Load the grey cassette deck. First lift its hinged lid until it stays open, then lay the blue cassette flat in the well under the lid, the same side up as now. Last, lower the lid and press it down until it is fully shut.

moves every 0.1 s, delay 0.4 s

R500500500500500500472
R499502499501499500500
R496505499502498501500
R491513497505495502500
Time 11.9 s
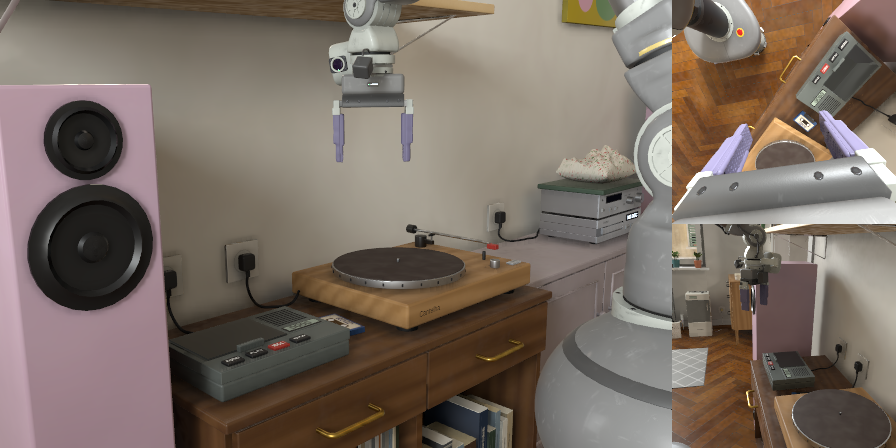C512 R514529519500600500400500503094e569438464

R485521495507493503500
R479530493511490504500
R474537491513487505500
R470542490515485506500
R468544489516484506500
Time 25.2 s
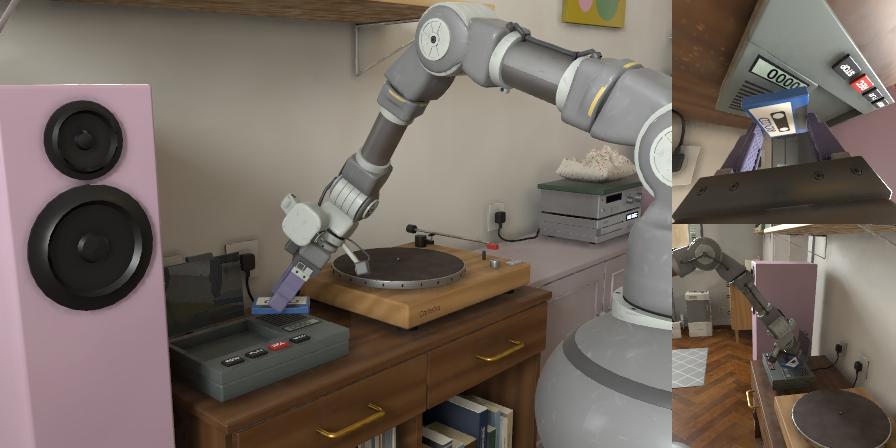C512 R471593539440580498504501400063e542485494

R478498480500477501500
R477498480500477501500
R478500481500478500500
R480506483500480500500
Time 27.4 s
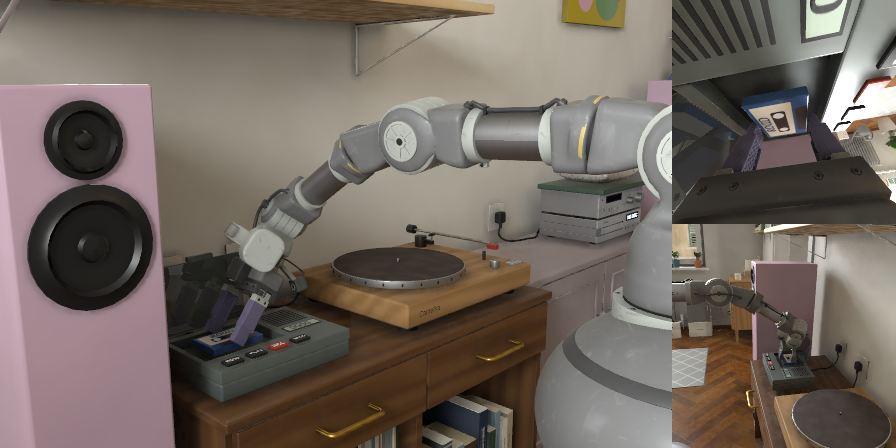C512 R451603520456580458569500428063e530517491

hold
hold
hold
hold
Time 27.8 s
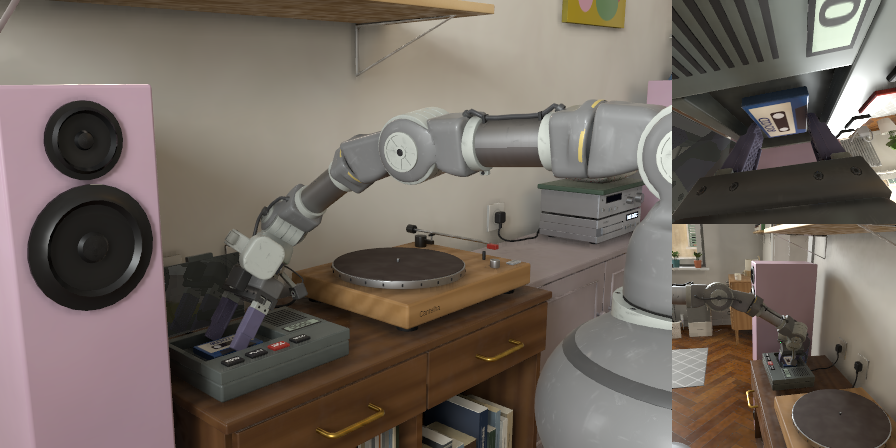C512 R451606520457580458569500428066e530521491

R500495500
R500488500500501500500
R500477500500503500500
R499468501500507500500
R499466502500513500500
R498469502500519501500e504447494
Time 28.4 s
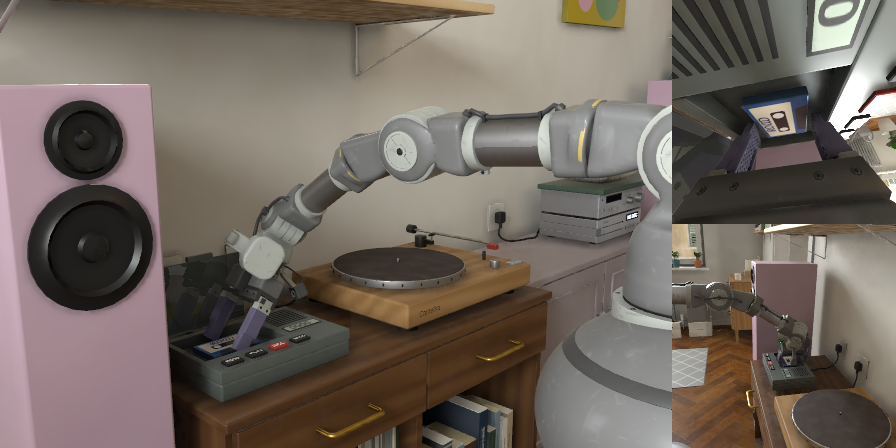C512 R451605520457580458569500428073e530520491

R498473502500522501500e506449492
R497474502500523501500e506454491
R498475503500523500500
R497475503500524500500
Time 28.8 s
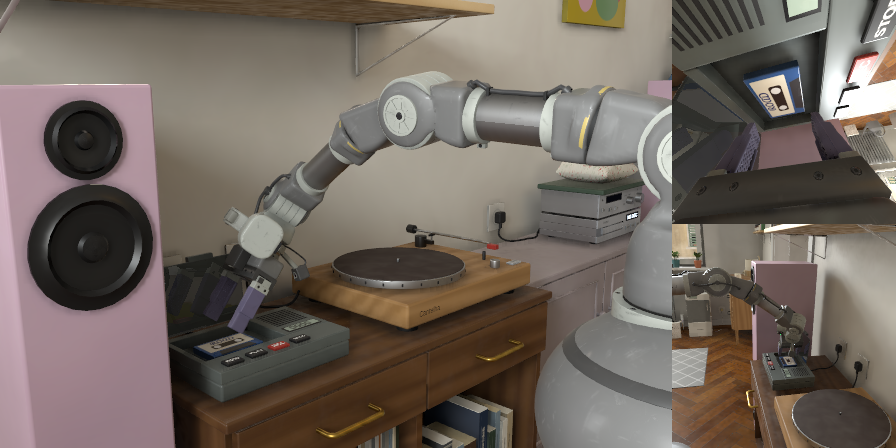C512 R451595520452580463561500421073e529508489

R497476504500524500500
R497476504500523501500
R497477505500523501500
R497478506500523501500
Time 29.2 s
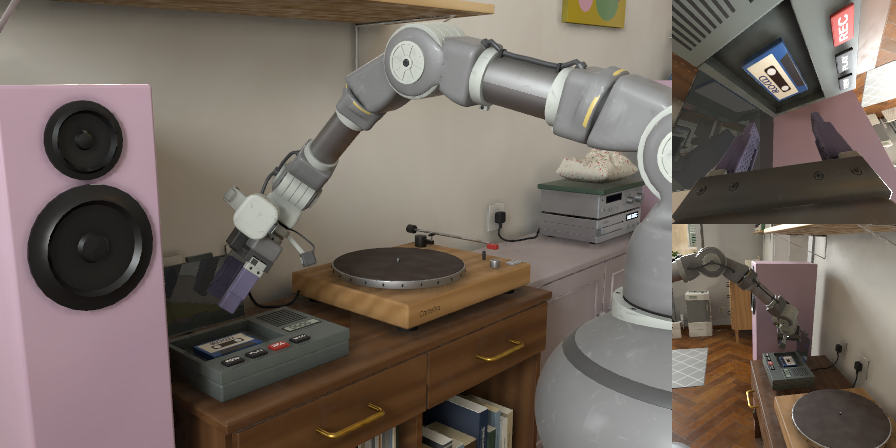C512 R450586521443579478537501407073e531492486

R495480506501523500500
R495482508501524500500
R494483509501524500500
R493484510500524501500
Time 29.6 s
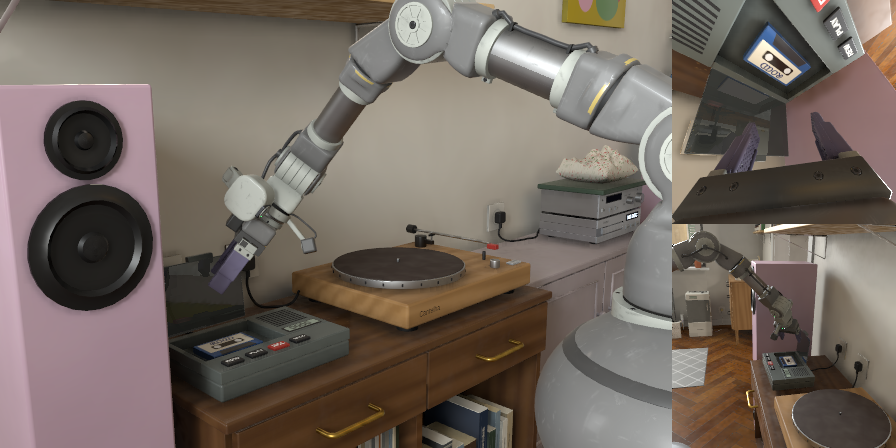C512 R449578523438578495509500400073e533480481

R492486511500523501500
R491488512500523501500
R491490513501524500500
R490490514501524500500
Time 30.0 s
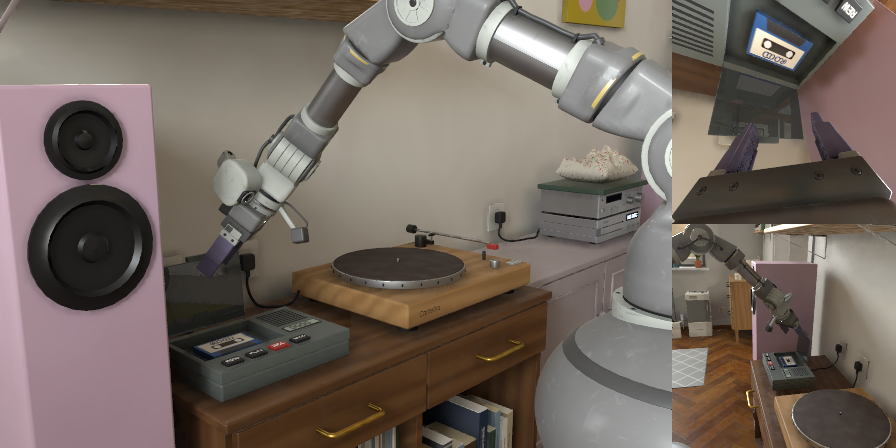C512 R447572526439578513480501402073e531474474

R490491514501524500500
R489492515501523501500
R487499517501520501500
R485507517501516501500
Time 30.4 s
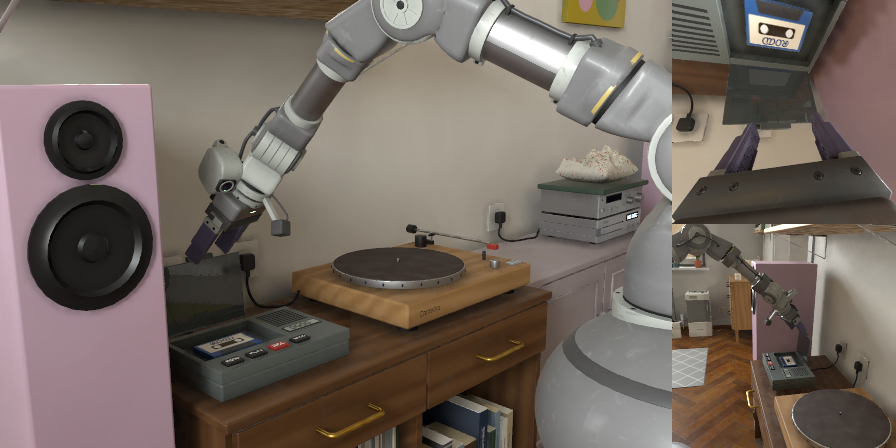C512 R444568530445578529453500412073e526474464

R487512515501510500500
R490513510
hold
hold
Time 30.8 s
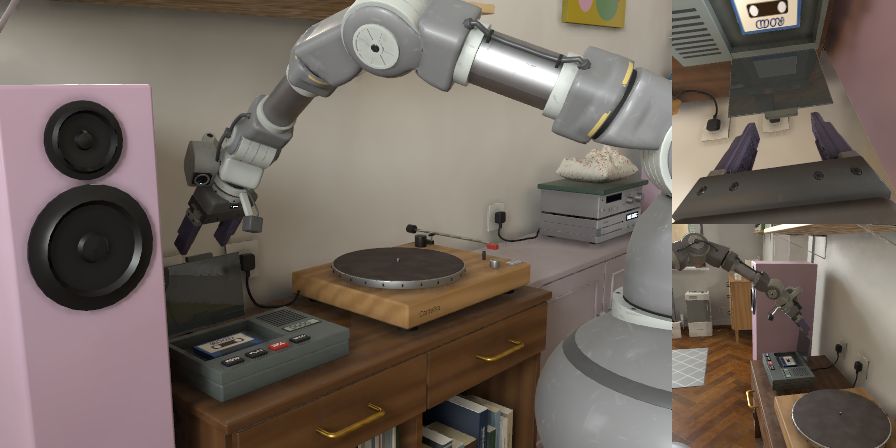C512 R440566536453578542432499427073e516483452

R500501500
R501500500501500500469
hold
hold
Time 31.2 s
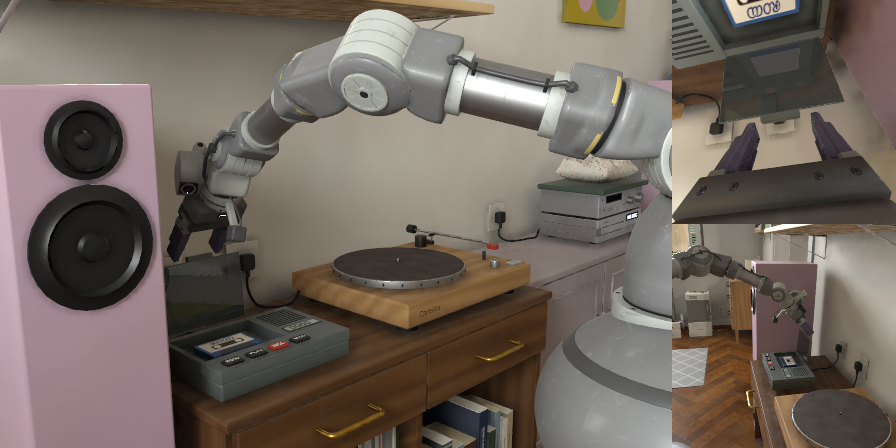C512 R436570539456578546427500431073e512493451

hold
hold
hold
hold
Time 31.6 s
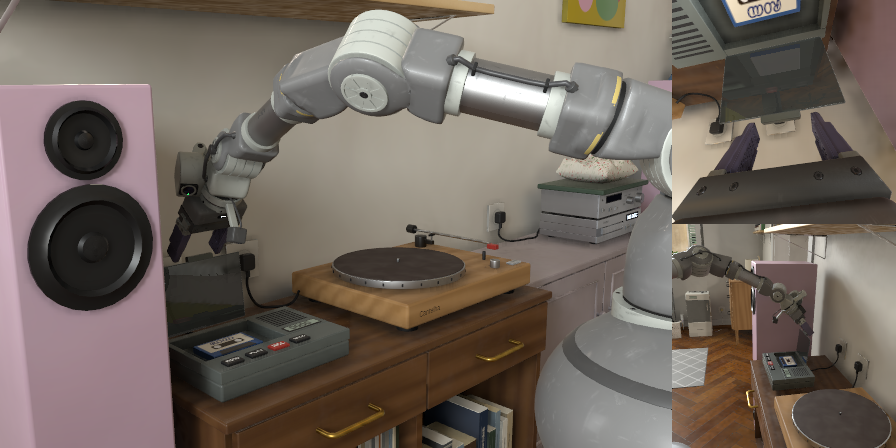C512 R437570539456577546427500431073e512494451

hold
hold
R499500500500499500490
R499499500
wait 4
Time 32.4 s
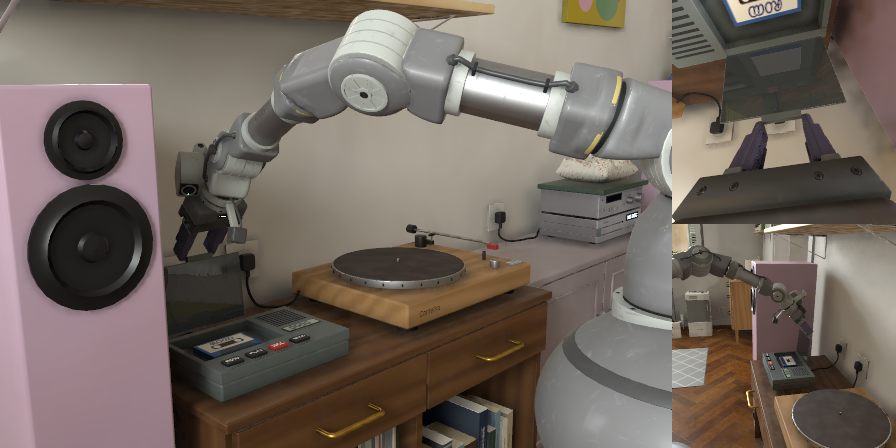C512 R437570539456577547427500431049e512494451

R503498496
R507497491500500501500
R515497483
R522498475500500501500
R528503469500500501500e517456494
R532509466500500501500
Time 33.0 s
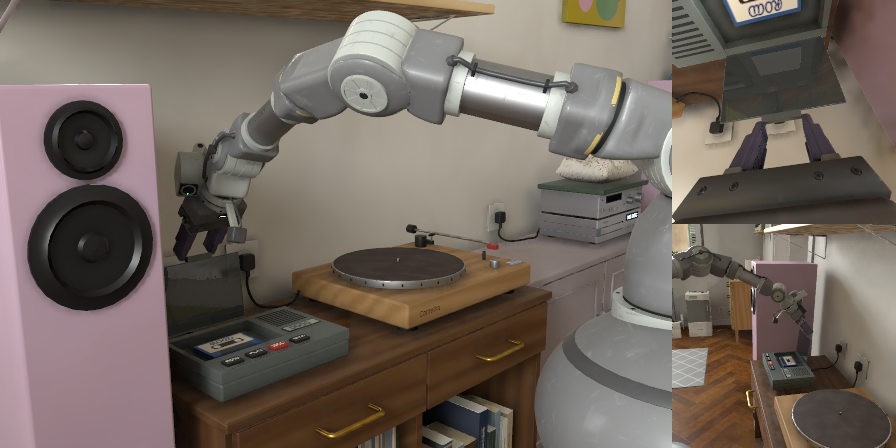C512 R437570539456577547427500431049e512493451

R533517466500500501500
R531522467
R528527470500499500500e535480554
R525531472501499500500
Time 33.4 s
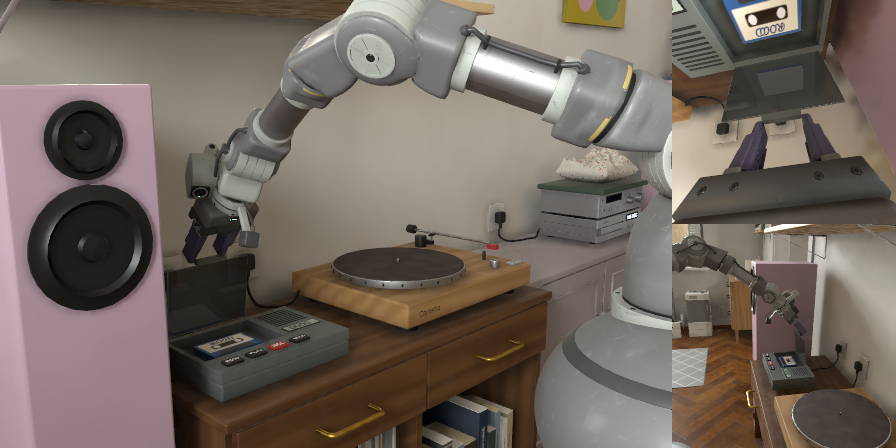C512 R443570532455575548427500431050e515483447

R522537475
R519541478501499501500
R514540484501499501500
R509536489
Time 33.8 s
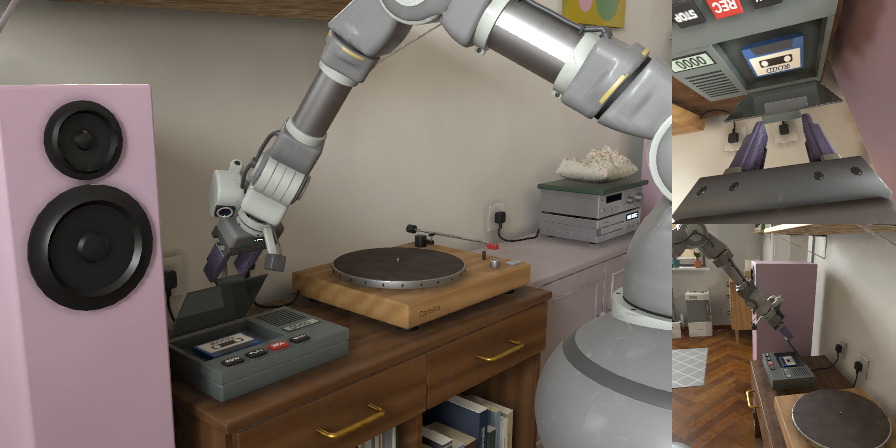C512 R454576521454574549427500432049e528469462

R505529493500500501500e499523520
R503524496e502522521
R502519497e503518518
R501514498
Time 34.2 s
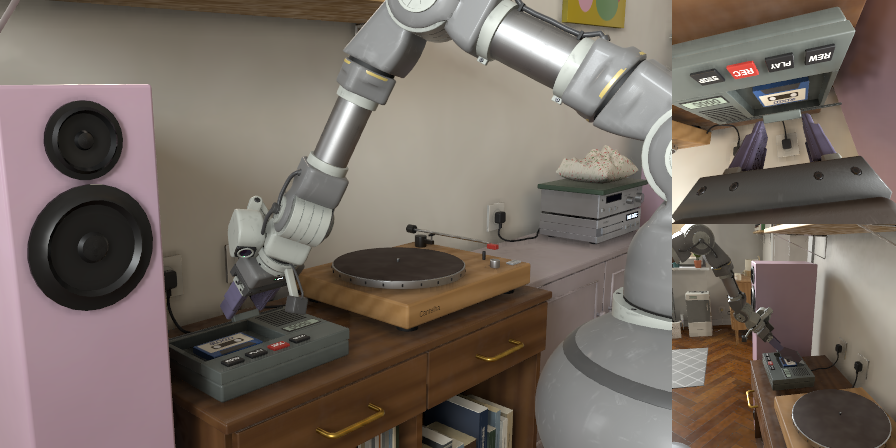C512 R461589514453572551427500431050e530474473

R500509499
R500505499
hold
hold
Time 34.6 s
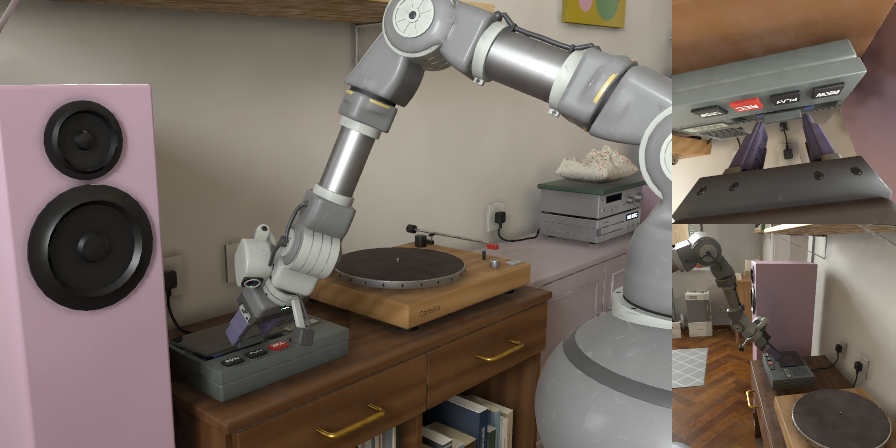C512 R462598512452571551427500431050e530482480

R500505499499500500521
hold
hold
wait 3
R501497500
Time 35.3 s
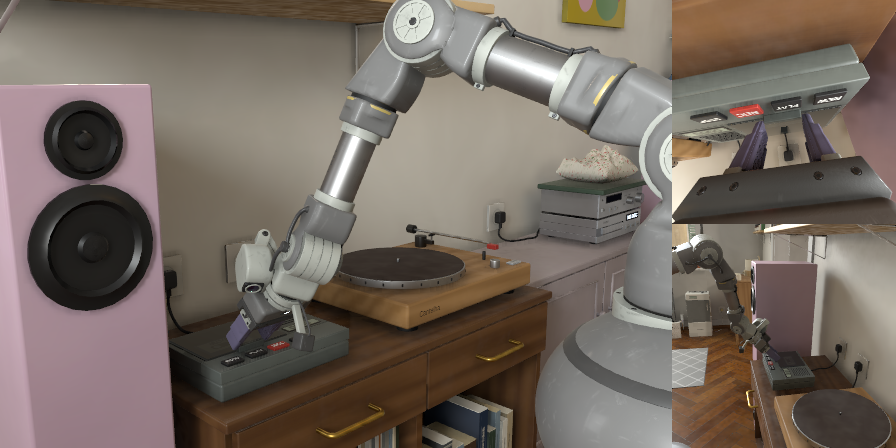C512 R462599512452571552427500431049e530483481

R503494497
R506489494500500500524
R511481489
R514471485
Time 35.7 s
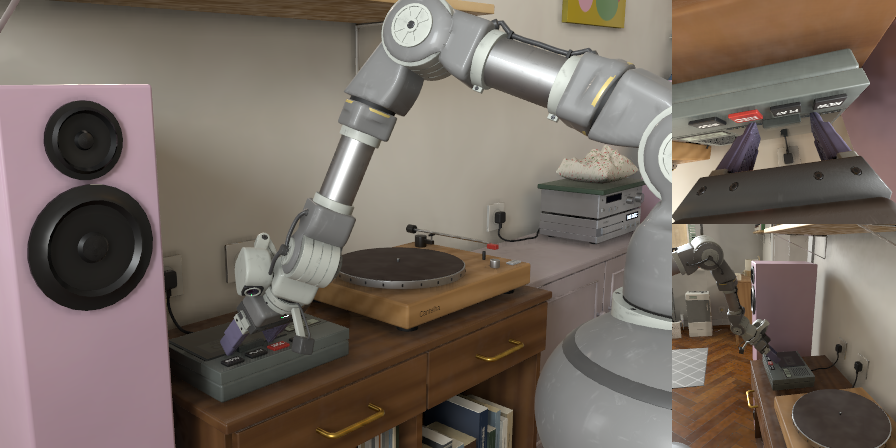C512 R462601512452571551427500431070e530484481

R518460481e515459484
R519455480e517455480
R518456481e518457478
R514464484
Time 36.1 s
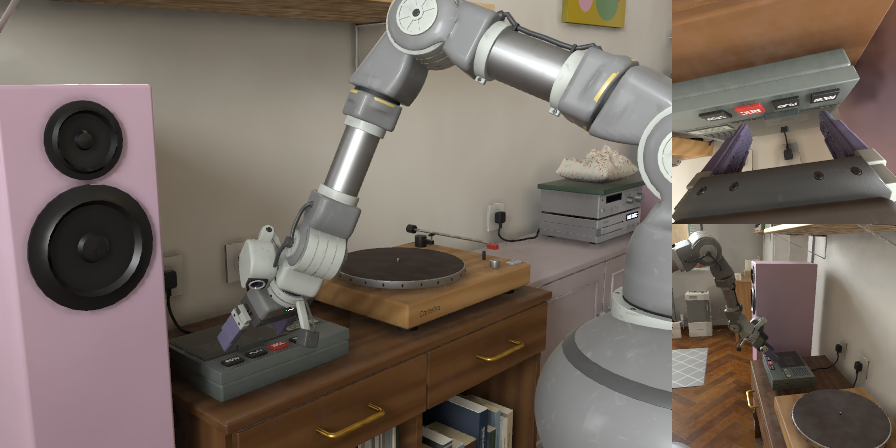C512 R465596509452571551427500431094e532481480

R510475489
R506484493
hold
hold
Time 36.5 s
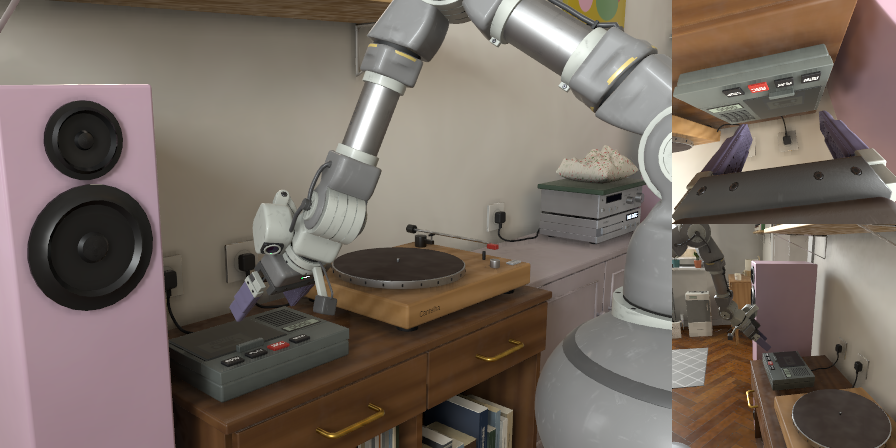C512 R471582503451571551428500431094e537466475

hold
hold
hold
hold
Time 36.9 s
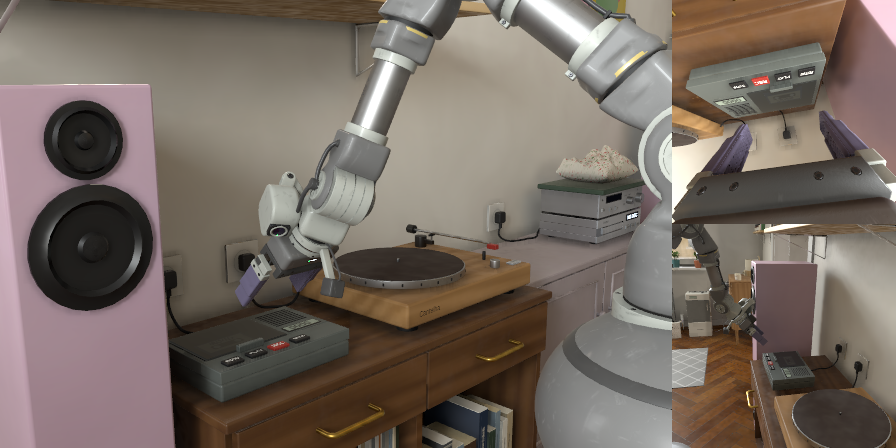C512 R473576500452571551427500431094e541460471

hold
hold
hold
hold
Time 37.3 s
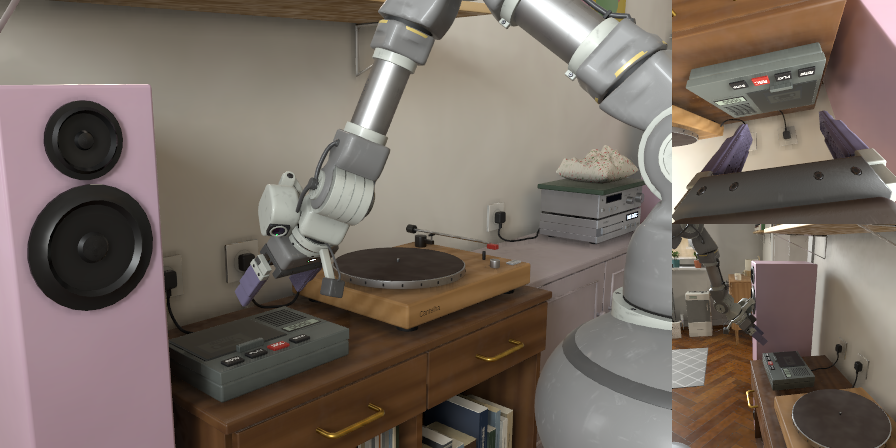C512 R473576500452571551427500431094e541460471

hold
hold
hold
hold
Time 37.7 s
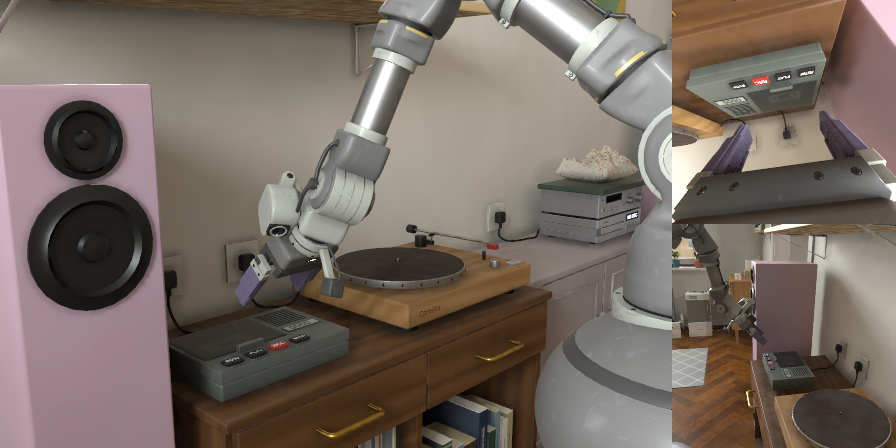C512 R473576500452571551427500431094e541460471

done
